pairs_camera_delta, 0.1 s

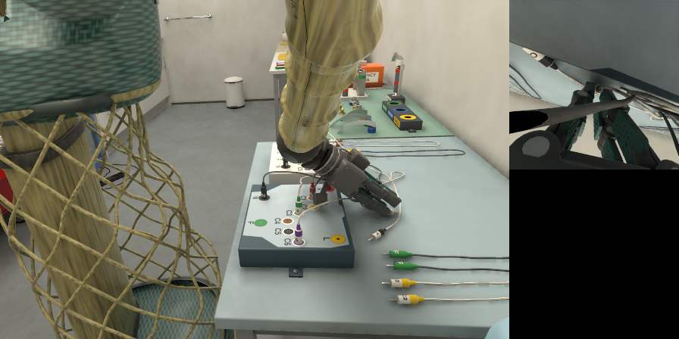R 271 67 716, 81 53 27, -1 -43 90, 11. Base. Camera 424, -7 -90 -43

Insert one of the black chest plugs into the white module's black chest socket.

position x=-1 y=+0 z=+0 rotation rx=+0.1 ry=-0.1 rz=-0.2 grip=-11 | base forward=+0 left=+0 turn_left=+0.0
